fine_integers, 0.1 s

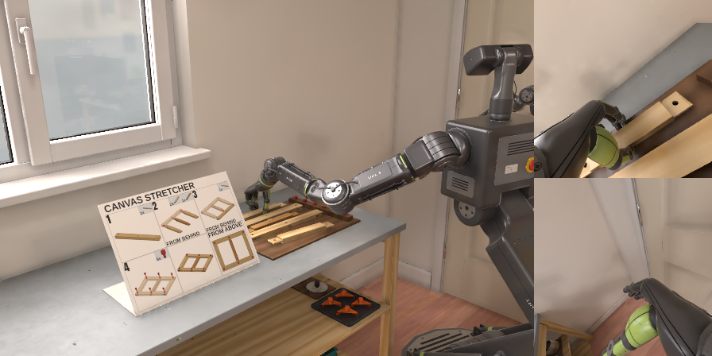R 419 -353 288, 35 71 -61, 80 -57 -21, 96, tips 15 -12 123, 21 106 124, 4 106 125, -13 107 122, -28 104 102. L 588 545 26, 0 1 -100, -96 -29 0, 30, tips 15 -24 124, 23 -70 125, 6 -70 125, -10 -40 63, -21 -40 57. Base. Camera -1043 1278 712, 86 -41 -30, -43 -90 -2
41932,-35283,28839,-21919,-9930,-9120,9600,1493,-1202,12307,2112,10564,12424,394,10632,12533,-1255,10667,12163,-2815,10435,10223,58782,54543,2559,-25209,18662,141,3045,1527,-2430,12399,2342,-6979,12498,647,-6971,12517,-971,-4047,6342,-2092,-3974,5735,0,0,0

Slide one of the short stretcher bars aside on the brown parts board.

41935,-35278,28840,-21915,-9934,-9132,9600,1492,-1200,12307,2112,10562,12425,393,10631,12533,-1256,10666,12164,-2816,10434,10224,58752,54558,2741,-25207,18664,136,1528,1818,-5180,11509,2219,-5585,12202,522,-5568,12017,-973,-4051,6106,-2047,-3912,5615,-14,-7,1
